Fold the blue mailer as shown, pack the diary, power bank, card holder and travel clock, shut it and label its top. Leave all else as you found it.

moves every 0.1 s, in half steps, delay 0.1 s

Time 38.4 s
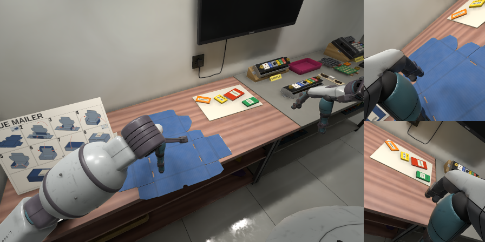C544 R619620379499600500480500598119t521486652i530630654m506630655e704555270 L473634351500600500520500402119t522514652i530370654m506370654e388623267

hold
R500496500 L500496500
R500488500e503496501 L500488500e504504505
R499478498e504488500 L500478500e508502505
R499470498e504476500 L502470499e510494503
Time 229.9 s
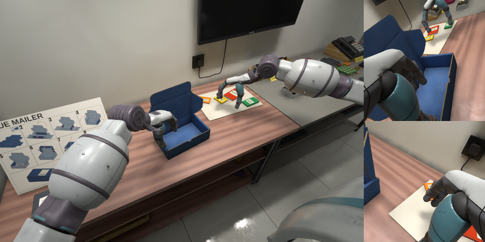C544 R557646445480596482434500575095t521500653i530616654m505616655e685603378 L475638371518598506464512407069t522487653i530397654m506397654e427593233

R537510593514502486500e482480520 L419484443500472472500e487430402
R537510593512504487500 L416486455500470472500
R537508593512504487500 L409488481500466472500
R537512591514502486500 L408494505499464470500
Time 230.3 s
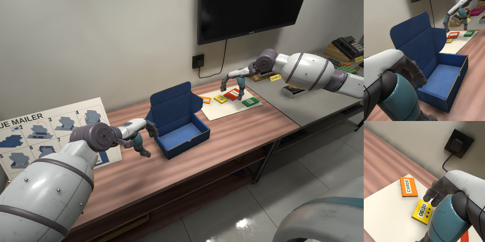C544 R566648466489599491436500576095t521500653i530616654m505616655e680599383 L458633360536592513488518402069t522487653i530397654m506397654e425580216

R537510593514502486500 L422494515499468475500
R538514588512504487500 L445496512497476482500
R533518564510502492500 L472498506499488492500
R526524535
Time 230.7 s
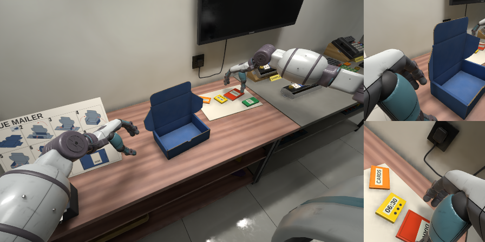C544 R573650484497600499437499577095t521500653i530616654m505616655e675598386 L445632363547586520510517402069t522487653i530397654m506397654e425579214

R516516515504500499500
R506506504
hold
hold
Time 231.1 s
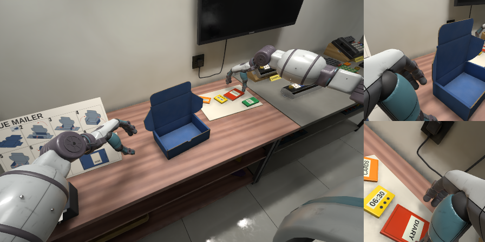C544 R577653489499600501437498577095t521500653i530616654m505616655e674598386 L444631363548585521512517402069t522487653i530397654m506397654e425579214

hold
hold
hold
R501498497
hold
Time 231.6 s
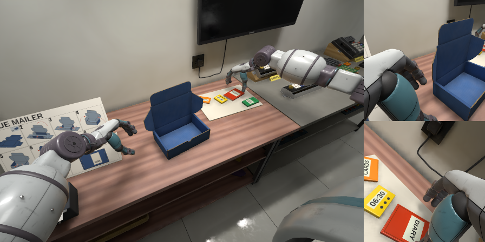C544 R577653488499600502437498577095t521500653i530616654m505616655e674598386 L444632363547586521512517402069t522487653i530397654m506397654e425579214

hold
hold
R499512498
R499524498
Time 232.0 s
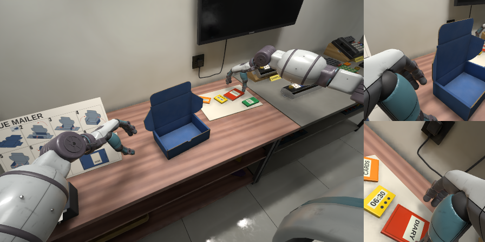C544 R577653488499600502437498577095t521500653i530616654m505616655e674598386 L444632363547586521512517402069t522487653i530397654m506397654e425579214

R499536498e499508496
R499542498500502500500e497510497
R499544498
R499542498
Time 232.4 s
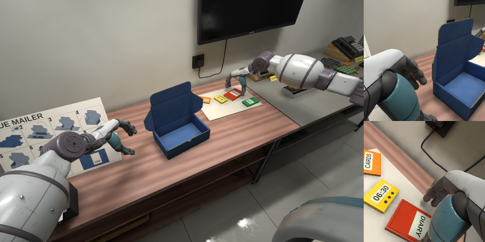C544 R577661488499600501437498578095t521500653i530616654m505616655e674600385 L444632363547586521512517402069t522487653i530397654m506397654e425579214

R500534500
R499526498
R500514500
Rt501500500
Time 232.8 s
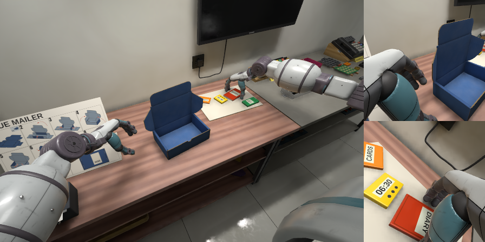C544 R577667488499600501437498578096t520500653i530616654m505616655e672603384 L444631363547586521512518402069t522487653i530397654m506397654e425579214

R502510499
hold
Rt501502500i500498500m500498500
Rt501505500i500494500m500495500
R502508499t501506500
Ri500494500m500495500
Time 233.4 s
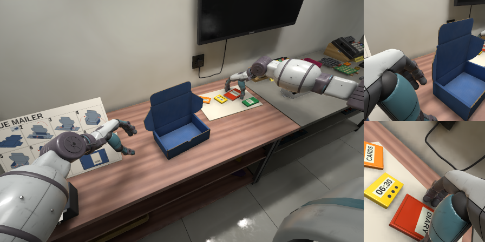C544 R577667488499600501437498578095t521500653i530614654m505615654e672603384 L444632363547585521512517402069t522487653i530397654m506397654e425579214

Rt501507500i500494500m500495500
Rt501507500i500494500m500495500
Rt500507500i500494500m500495500
Rt500508501i500495500m500495500
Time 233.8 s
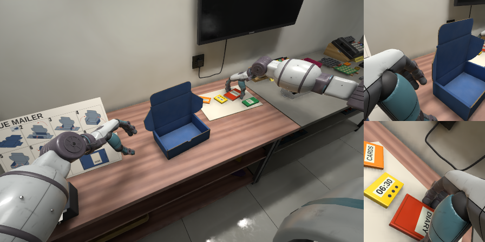C544 R577667487499600501437499578083t521503653i530606654m505609654e672603384 L444632363547585521512517402069t522487653i530397654m506397654e425579214

Rt500508501i500495500m500495500
R500504500i500495500m500495500
R500502500i500495500m500495500
R501502502t501501500i499500500m500495500
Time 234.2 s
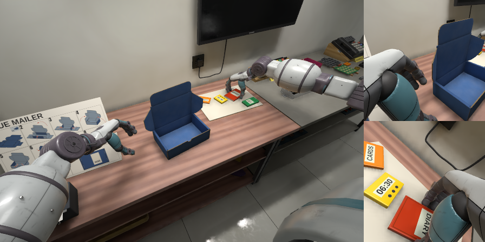C544 R577667487499600501437499578076t521506653i530602654m506604654e672603384 L444632363547585521512517402069t522487653i530397654m506397654e425579214

Rm501500500
Rt501507500i500497500m500499500
Rt500513500i500492499m500498499
R500498500t500517500i500490499m500496499
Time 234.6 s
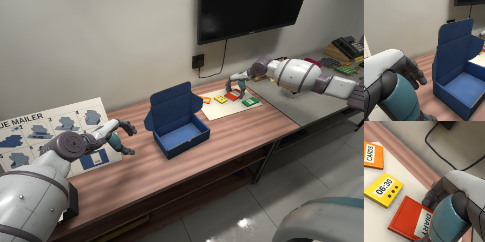C544 R577667487499600501437499578074t521507653i530601655m506602654e672603384 L444632363547586521512517402069t522487653i530397654m506397654e425579214

R500476500
R499452498500498500500t501517500i500490500m500495500
R491436482500492500500
R481440460500484500500i500489499
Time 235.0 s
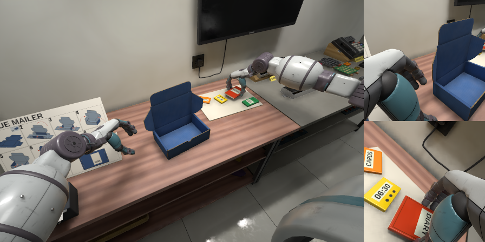C544 R577660487499600501436499577073t521508653i530601655m506602654e674601385 L444632363547586521512517402069t522487653i530397654m506397654e425579214

R469456435500474500500m500494499e528484496
R462474416500464500500e528490494
R456486407498460501500e521496492
R456486407498460501500
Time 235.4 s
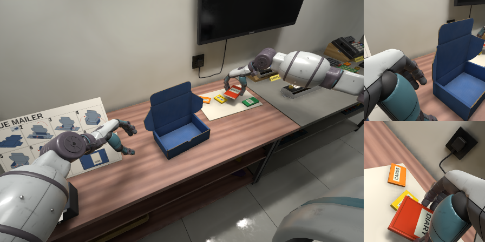C544 R569651470499600502419498559072t521508653i530600655m506601654e680598383 L444632363548585521512517402069t522487653i530397654m506397654e425579214

R456486406498460501500
R456488406497460499500
R456488406497460499500
R456486406498460501500
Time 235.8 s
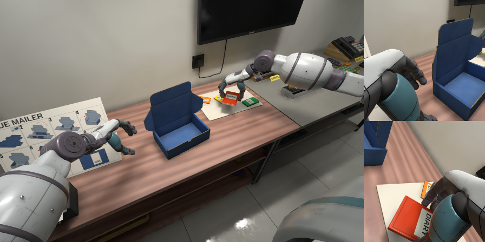C544 R560648452499600502407498537072t521508653i530600655m506601654e682598382 L444632363548585521512517402069t522487653i530397654m506397654e425579214

R456488406496460501500
R456486406496460500500e486500508
R454486406497460499500e480500510
R453484409498460501500e476504509
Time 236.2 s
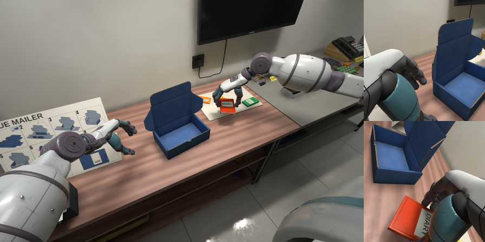C544 R550645429498600501400498504072t521508653i530600655m506601654e679599383 L444632363547586521512517402069t522487653i530397654m506397654e425579214

R449488410498464501500e468508510
R445488416497468499500
R430494428497476499500
R415498440498484501500
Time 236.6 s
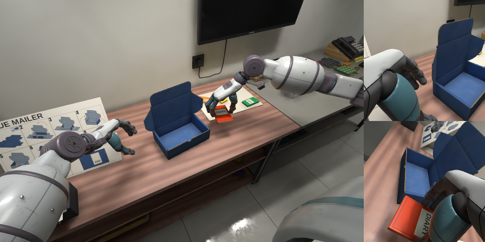C544 R538643411498600500402498481072t521508653i530600655m506601654e670601386 L444632363547586521512517402069t522487653i530397654m506397654e425579214

R409502447498490501500
R409500447500490500500
R412500448500490500500e420508513
R410500455500492500500e417504512
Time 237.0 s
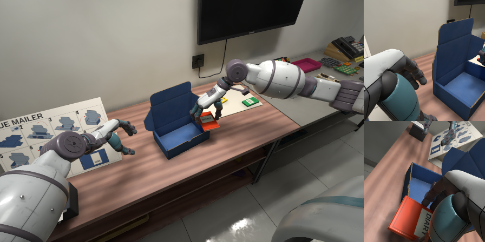C544 R518643400499600500404498473072t521508653i530600655m506601654e653605389 L444632363547586521512517402069t522487653i530397654m506397654e425579214

R405506476t500516499e410506506
R399512493e405508502
R407524503e411510497
R422542504e426514492
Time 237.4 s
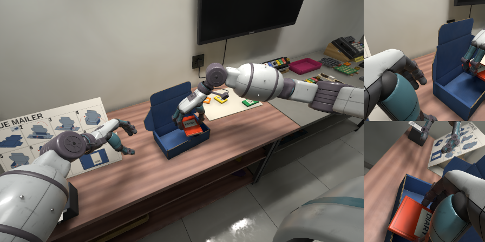C544 R500645397499600499404499472073t520508653i530600655m506601654e638605390 L444632363547586521512517402069t522487653i530397654m506397654e425579214

R448566505501500502500e451524484
R471586502e473534478
R490582502
R499560503
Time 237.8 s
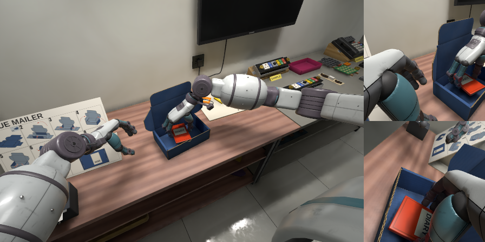C544 R490660397499600499404499471073t520508653i530600655m506601654e625610387 L444632363547586521512517402069t522487653i530397654m506397654e425579214

R500536500
R502524499
R500514500
R502514499
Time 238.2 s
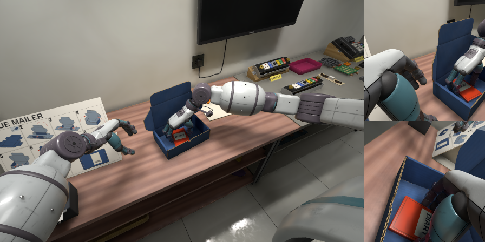C544 R490667397498600499404498472073t520508653i530600655m506601654e625614384 L444632363547586521512517402069t522487653i530397654m506397654e425579214

hold
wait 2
Rt501508500i500495500m500498500
R503510501t500501500i500500501m500500501
R503508501t500499500i500501500m500501500
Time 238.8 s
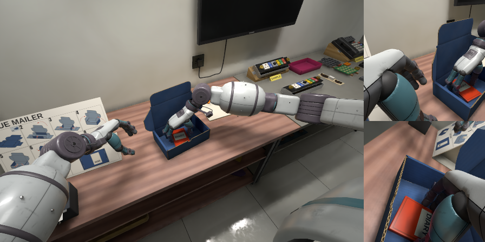C544 R490667397498600500404498472073t520507653i530600654m506601654e625614384 L444632363547586521512517402069t522487653i530397654m506397654e425579214

Ri500501500m500501500
R500506500t500499500i500501500m500501500
R502498499i500501500m500502500
R504464500t500495500i500506500m500506500
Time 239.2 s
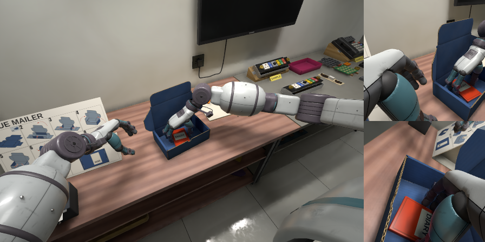C544 R490667397498600499404498472076t520505653i530601655m506602654e625614384 L444632363547586521512517402069t522487653i530397654m506397654e425579214

R508424499t501494501i500513500m500510500
R516400498t501497501i500510500m500508500e519458527
R526406495t501502500i500503500m500503500e524460525
R541438495t501501500i500502500m500503500e540474515
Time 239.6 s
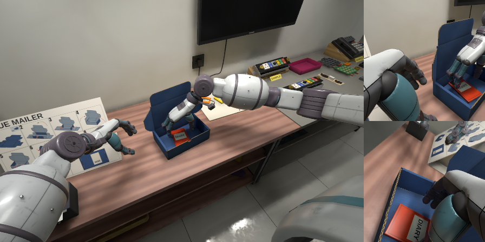C544 R492651397498600500404498472091t521500654i530612655m506611655e629607389 L444632363548585521512517402069t522487653i530397654m506397654e425579214

R560470494t501496500i500505500m500506500
R584484496t500491500i500509500m500509500
R599484501t500492500i500509500m500509500
R603488523500498500500t500496500
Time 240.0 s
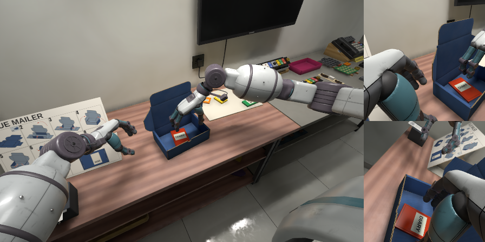C544 R507644396498600500404498472102t521495653i530618655m505618655e645606389 L444632363548585521512517402069t522487653i530397654m506397654e425579214

R599496546499496498500
R595502558497494499500e576480497
R593504559
R596500560499496498500
